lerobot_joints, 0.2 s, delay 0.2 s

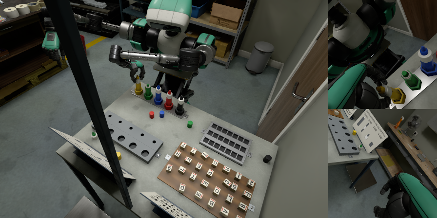R joints 134 75 -89 86 103 -84 -12, 548 -409 1062, 0 0 -100, 90 43 0, 17, tips 15 24 124, 15 69 125, 6 43 74, -10 40 66, -22 39 60. L joints 127 1 -97 73 144 -110 -119, 399 -60 966, 0 0 -100, 96 -27 0, 26, tips 15 -25 124, 24 -66 126, 6 -67 125, -10 -44 56, -22 -42 51. Torso joints 138. Base. Camera 1084 399 1639, -61 -26 -75, -43 90 3
{"right_j1.pos": 134.4, "right_j2.pos": 75.3, "right_j3.pos": -88.5, "right_j4.pos": 85.7, "right_j5.pos": 103.4, "right_j6.pos": -83.5, "right_j7.pos": -11.7, "right_grip.pos": 18, "right_thumb_x.pos": 15.1, "right_thumb_y.pos": 24.5, "right_thumb_z.pos": 124.5, "right_index_x.pos": 15.5, "right_index_y.pos": 69.2, "right_index_z.pos": 125.4, "right_middle_x.pos": 6.1, "right_middle_y.pos": 43.5, "right_middle_z.pos": 74.3, "right_ring_x.pos": -10.2, "right_ring_y.pos": 40.1, "right_ring_z.pos": 65.8, "right_little_x.pos": -21.7, "right_little_y.pos": 38.7, "right_little_z.pos": 59.7, "left_j1.pos": 127.5, "left_j2.pos": 1.3, "left_j3.pos": -97.0, "left_j4.pos": 73.1, "left_j5.pos": 144.3, "left_j6.pos": -110.5, "left_j7.pos": -119.2, "left_grip.pos": 27, "left_thumb_x.pos": 14.6, "left_thumb_y.pos": -25.3, "left_thumb_z.pos": 124.3, "left_index_x.pos": 24.0, "left_index_y.pos": -66.2, "left_index_z.pos": 125.6, "left_middle_x.pos": 6.2, "left_middle_y.pos": -67.1, "left_middle_z.pos": 125.1, "left_ring_x.pos": -10.1, "left_ring_y.pos": -43.5, "left_ring_z.pos": 55.6, "left_little_x.pos": -22.5, "left_little_y.pos": -41.7, "left_little_z.pos": 51.1, "t1.pos": 138.1, "forward.pos": 0.0, "left.pos": 0.0, "turn_left.pos": 0.0}

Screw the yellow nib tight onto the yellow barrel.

{"right_j1.pos": 134.2, "right_j2.pos": 75.4, "right_j3.pos": -88.6, "right_j4.pos": 85.9, "right_j5.pos": 103.4, "right_j6.pos": -83.3, "right_j7.pos": -11.7, "right_grip.pos": 18, "right_thumb_x.pos": 15.2, "right_thumb_y.pos": 24.2, "right_thumb_z.pos": 124.5, "right_index_x.pos": 15.4, "right_index_y.pos": 69.0, "right_index_z.pos": 125.3, "right_middle_x.pos": 6.4, "right_middle_y.pos": 43.6, "right_middle_z.pos": 74.6, "right_ring_x.pos": -10.3, "right_ring_y.pos": 40.3, "right_ring_z.pos": 65.4, "right_little_x.pos": -21.4, "right_little_y.pos": 38.7, "right_little_z.pos": 59.7, "left_j1.pos": 123.4, "left_j2.pos": 17.3, "left_j3.pos": -91.9, "left_j4.pos": 87.8, "left_j5.pos": 142.8, "left_j6.pos": -86.5, "left_j7.pos": -78.8, "left_grip.pos": 37, "left_thumb_x.pos": 14.5, "left_thumb_y.pos": -21.7, "left_thumb_z.pos": 124.3, "left_index_x.pos": 24.0, "left_index_y.pos": -72.1, "left_index_z.pos": 125.6, "left_middle_x.pos": 6.2, "left_middle_y.pos": -72.2, "left_middle_z.pos": 125.1, "left_ring_x.pos": -10.1, "left_ring_y.pos": -40.9, "left_ring_z.pos": 62.2, "left_little_x.pos": -21.3, "left_little_y.pos": -39.3, "left_little_z.pos": 56.6, "t1.pos": 139.3, "forward.pos": 0.0, "left.pos": 0.0, "turn_left.pos": 0.0}
